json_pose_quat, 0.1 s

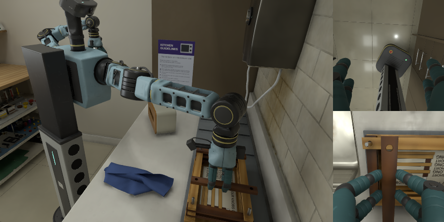R -59 -786 124, 1 -1 -100, 89 45 0, 16, tips 18 -15 130, 19 17 131, -19 16 131, -19 -16 130. L 318 259 223, 0 0 -100, 48 -88 0, 112, tips 19 66 131, 19 -66 131, -19 -66 131, -19 66 131. Base. Camera -505 -950 563, 71 55 -45, 62 -78 2
{"right": {"position": [-0.059, -0.786, 0.124], "rotation": [0.005, 0.523, 0.852, -0.003], "gripper": 0.016, "thumb": [0.018, -0.015, 0.130], "index": [0.019, 0.017, 0.131], "middle": [-0.019, 0.016, 0.131], "ring": [-0.019, -0.016, 0.130]}, "left": {"position": [0.318, 0.259, 0.223], "rotation": [0.000, -0.969, -0.247, 0.000], "gripper": 0.112, "thumb": [0.019, 0.066, 0.131], "index": [0.019, -0.066, 0.131], "middle": [-0.019, -0.066, 0.131], "ring": [-0.019, 0.066, 0.131]}, "base": [0.000, 0.000, 0.000]}

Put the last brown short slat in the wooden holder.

{"right": {"position": [-0.059, -0.787, 0.125], "rotation": [0.005, 0.523, 0.852, -0.002], "gripper": 0.002, "thumb": [0.018, -0.003, 0.125], "index": [0.019, -0.005, 0.120], "middle": [-0.019, -0.004, 0.122], "ring": [-0.019, 0.003, 0.121]}, "left": {"position": [0.317, 0.258, 0.223]}, "base": [-0.032, -0.016, 0.000]}
